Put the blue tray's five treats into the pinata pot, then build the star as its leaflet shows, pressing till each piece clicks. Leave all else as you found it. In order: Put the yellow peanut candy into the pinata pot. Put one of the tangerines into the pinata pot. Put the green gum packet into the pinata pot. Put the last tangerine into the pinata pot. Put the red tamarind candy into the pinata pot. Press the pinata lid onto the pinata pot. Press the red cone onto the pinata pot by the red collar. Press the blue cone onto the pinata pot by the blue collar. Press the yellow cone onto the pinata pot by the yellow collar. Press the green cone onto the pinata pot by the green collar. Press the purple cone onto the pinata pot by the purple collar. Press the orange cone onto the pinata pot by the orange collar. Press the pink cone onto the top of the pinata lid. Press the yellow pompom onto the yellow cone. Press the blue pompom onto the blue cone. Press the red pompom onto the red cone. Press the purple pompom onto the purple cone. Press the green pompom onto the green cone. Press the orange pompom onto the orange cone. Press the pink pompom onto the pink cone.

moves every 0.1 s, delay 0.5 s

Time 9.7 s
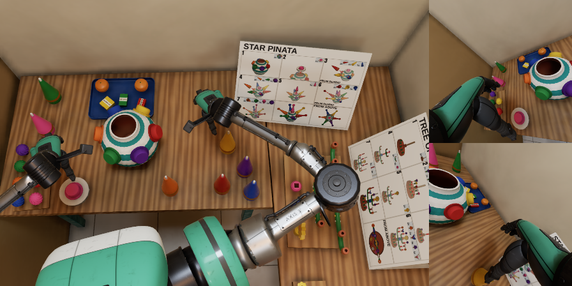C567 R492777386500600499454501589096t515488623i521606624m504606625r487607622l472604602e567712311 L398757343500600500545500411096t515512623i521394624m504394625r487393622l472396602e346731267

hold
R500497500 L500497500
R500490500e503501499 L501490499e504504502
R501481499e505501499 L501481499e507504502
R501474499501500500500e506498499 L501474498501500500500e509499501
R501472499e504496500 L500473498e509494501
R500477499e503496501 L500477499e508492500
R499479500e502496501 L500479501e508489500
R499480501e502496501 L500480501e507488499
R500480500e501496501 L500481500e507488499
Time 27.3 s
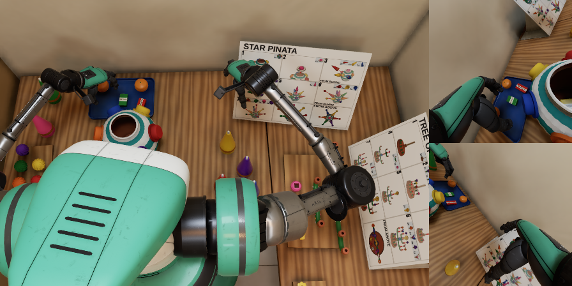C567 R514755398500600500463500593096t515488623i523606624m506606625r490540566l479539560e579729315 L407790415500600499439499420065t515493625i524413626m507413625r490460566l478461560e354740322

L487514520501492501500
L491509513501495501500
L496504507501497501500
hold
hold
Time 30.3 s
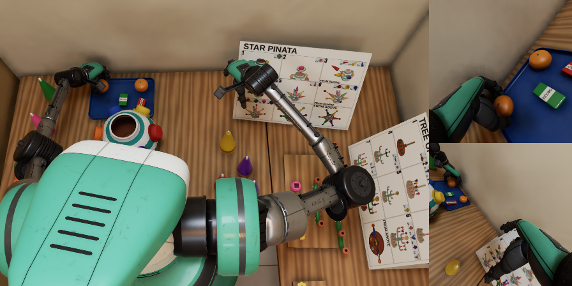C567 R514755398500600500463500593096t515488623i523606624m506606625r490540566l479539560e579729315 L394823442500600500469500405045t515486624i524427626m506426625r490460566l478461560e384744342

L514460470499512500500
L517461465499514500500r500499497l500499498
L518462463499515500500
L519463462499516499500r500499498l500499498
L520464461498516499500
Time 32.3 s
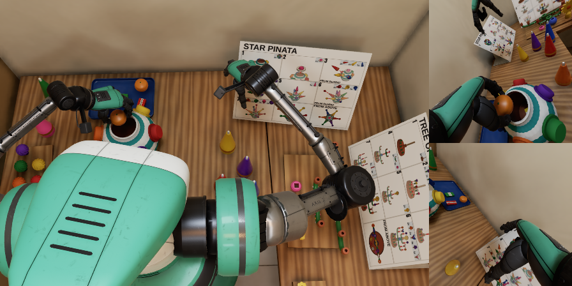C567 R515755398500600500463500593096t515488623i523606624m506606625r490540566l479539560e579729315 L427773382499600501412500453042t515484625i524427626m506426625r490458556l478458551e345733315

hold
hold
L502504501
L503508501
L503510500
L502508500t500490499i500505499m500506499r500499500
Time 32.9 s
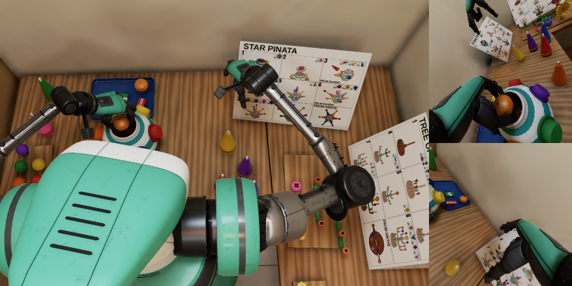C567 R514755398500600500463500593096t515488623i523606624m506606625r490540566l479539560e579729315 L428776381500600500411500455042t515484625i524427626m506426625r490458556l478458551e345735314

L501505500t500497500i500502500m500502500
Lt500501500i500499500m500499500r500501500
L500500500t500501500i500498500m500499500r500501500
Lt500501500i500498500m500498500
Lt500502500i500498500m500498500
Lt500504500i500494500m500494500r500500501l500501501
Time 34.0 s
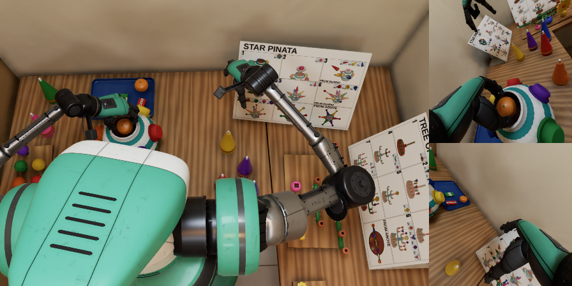C567 R514755398500600500463500593096t515488623i523606624m506606625r490540566l479539560e579729315 L429780382500600500411500455048t515487625i524424626m507424626r490459556l478458551e347736314

L496480507500496500500t500501500i500498500m500499500r500500502
L490485517499491499500r500500502l500500502
L484496527499486497500t500503500i500498500m500497500
L479507533499483497500r500500501
L478511535499481497500t500503500i500498500m500497500
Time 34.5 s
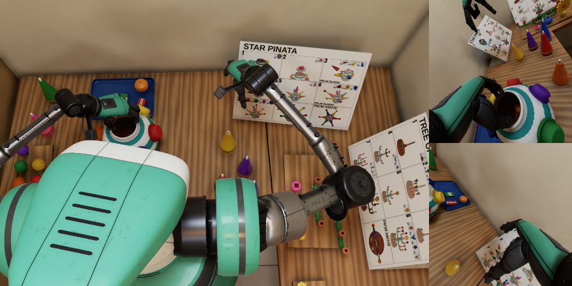C567 R514755398500600500463500593096t515488623i523606624m506606625r490540566l479539560e579729315 L429780382500600500411500455054t515488625i524419626m507419626r490460563l478461557e347736314

L479513535499481497500
L481514534499481497500t500502500i499498500m500498500
L483517532499481497500
L486520531499480498500i500498500
L490523529499480498500
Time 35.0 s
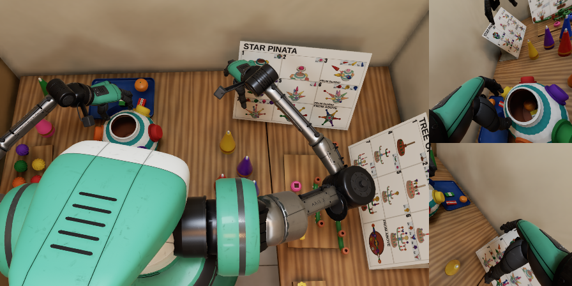C567 R515755398500600500463500593096t515488623i523606624m506606625r490540566l479539560e579729315 L424776391503600499420502440059t515490625i524417626m507416626r490460566l478461559e347735316

L493525528499481498500t500501500m500499500
L496528525499481498500
L498530524499481499500
L501532522499481499500
L503532520499482499500
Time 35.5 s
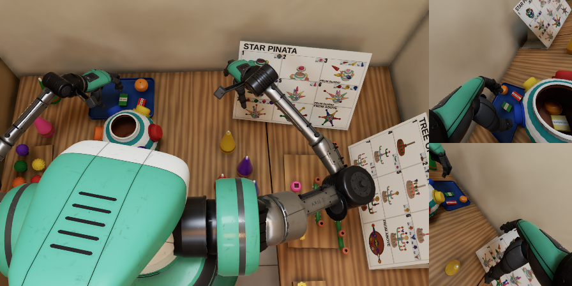C567 R514755398500600500463500593096t515488623i523606624m506606625r490540566l479539560e579729315 L415784409509600498445503417063t515492625i523414626m507414626r490460566l478461559e351739319

L504529517499484499500
L503524514499486500500
L503517510500490500500
L502512506500493500500
L501506503
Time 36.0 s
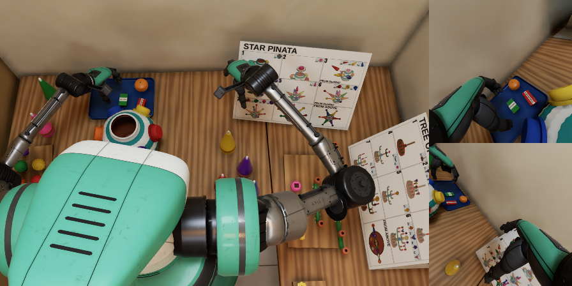C567 R514755398500600500463500593096t515488623i523606624m506606625r490540566l479539560e579729315 L413798422514599498476502403065t515493625i524413626m507413626r490460566l478461559e360746324

hold
hold
hold
hold
L499510500
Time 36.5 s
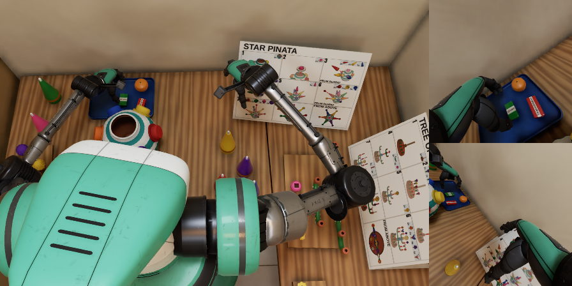C567 R515755398500600500463500593096t515488623i523606624m506606625r490540566l479539560e579729315 L414809428516599499497500400065t515493625i524413626m507413626r490460566l478461559e369751328

L498520500
L499529500501500500500
L499530500t500499500i500501500m500503500e509504501
L500527500t500497500i500503500m500505500e508503502
L499518501m500505500
L501510500t500497500i500503500m500505500
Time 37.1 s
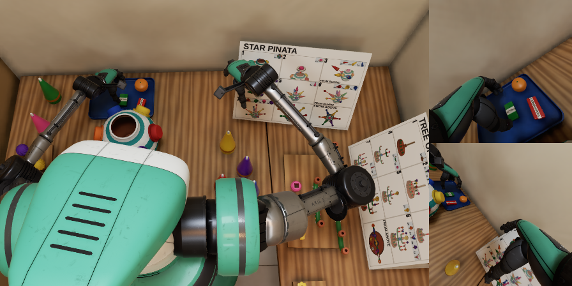C567 R514755398500600500463500593096t515488623i523606624m506606625r490540566l479539560e579729315 L414811429515599499498500400065t515493625i524413626m507413626r490460566l478461559e370752328

Lt500497500i500504500m500505500
Lt500497500m500506500
Lt500497500i500504500m500506500
Lt500496500i500505500m500506500
Li500506500m500506500
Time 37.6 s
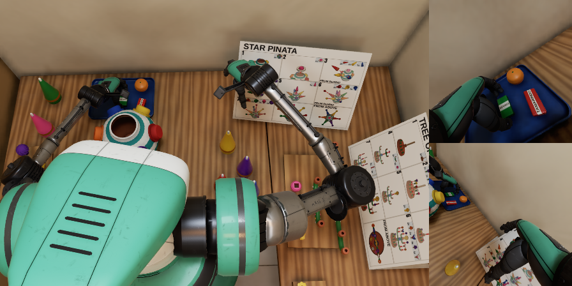C567 R514756398500600500463500593096t515488623i523606624m506606625r490540566l479539560e579729315 L414825429516599500498500400060t515491625i524415626m507417626r490460566l478461559e375754328

Lt500501500i500506500m500500499
Li500506499
hold
Lt500493499i500502499m500504499
L500498499t501487499i499503500m500507499r500499498l501500498
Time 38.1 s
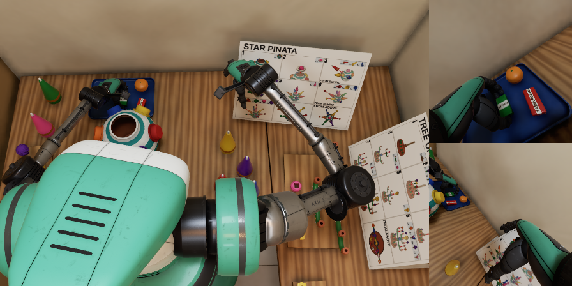C567 R514755398500600500463500593096t515488623i523606624m506606625r490540566l479539560e579729315 L414825429516599500498501400049t515488625i524421626m507425626r490460566l478461559e375754328

L500488499t501484498i499505499m500508499r500500497
L499475498500501500500i499507499r500500497l501499497
L498462496500504501500i499508499m499508498r500500497
L498454491500508501500r500500497l501500498
L498449487500512502500r500500497l500500498
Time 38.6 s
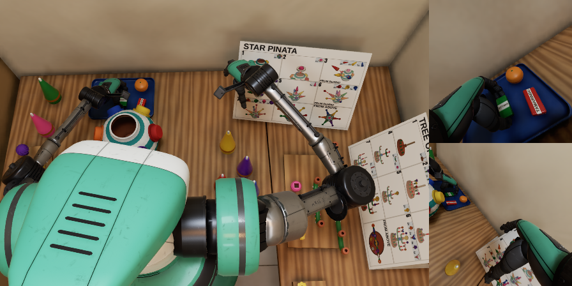C567 R514755398500600500463500593096t515488623i523606624m506606625r490540566l479539560e579729315 L414825429515599500498501400047t515489625i524427625m507426625r490460566l478461559e375754328

L498447483501515502500
L500448478501517503500r500499497l500500498
L504451472501518503500
L510458465500519503500r500499498l500499498
L514464460500519503500e477481487
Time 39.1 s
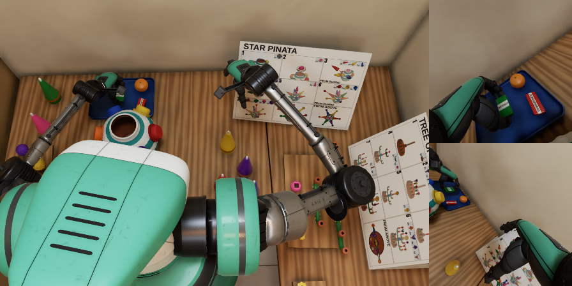C567 R514755398500600500463500593096t515488623i523606624m506606625r490540566l479539560e579729315 L413812427514599500493501400045t515487624i523427626m506427625r490460561l479460556e368751326

L518470456500520503500
L520474453501520503500r500499499l500499499
L522478451500520503500
L521479452500519503500
L519486458500517503500r499499499
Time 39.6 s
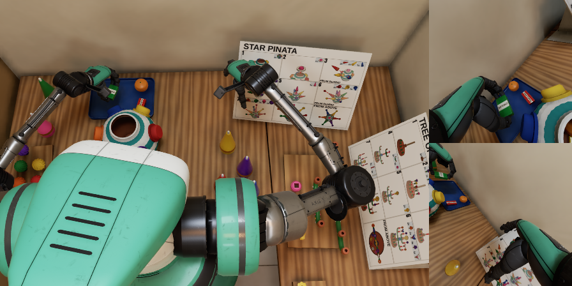C567 R514755398500600500463500593096t515488623i523606624m506606625r490540566l479539560e579729315 L414787415509600500465503406045t515487624i523427626m506427625r490459558l479460553e355742321

L516496465500514502500
L511508478500509501500
L504515490
L501512497499501500500
L500505499499501500500
